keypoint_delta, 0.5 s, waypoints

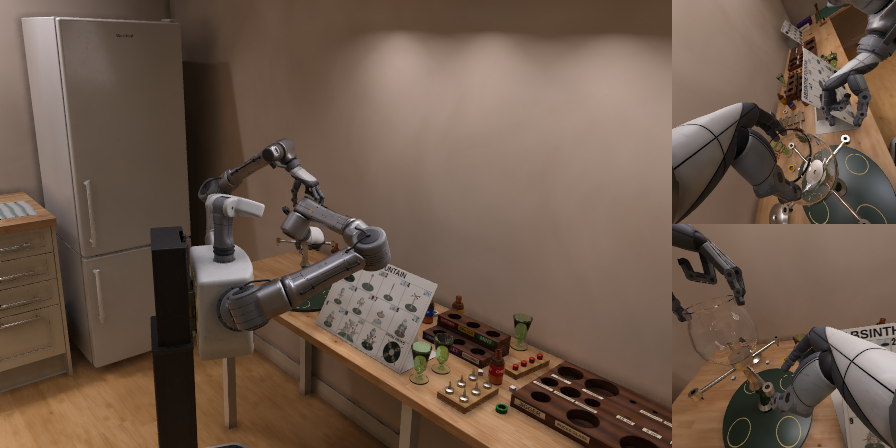R -91 718 2010, -31 71 64, 90 0 44, 22, tips 14 24 134, 16 78 135, 7 47 79, -11 43 71. L -100 607 2152, -1 100 0, -93 -1 37, 80, tips 11 -5 134, 26 -101 135, 7 -100 136, -11 -45 62. Base. Camera 1782, 1 30 95, 100 -3 0

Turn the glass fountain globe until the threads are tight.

R500500499503499503495499499t500500500i500499500m500500500r500500500 L497500500576501543428498454t499491500i500512501m500506500r500498498 B500500500
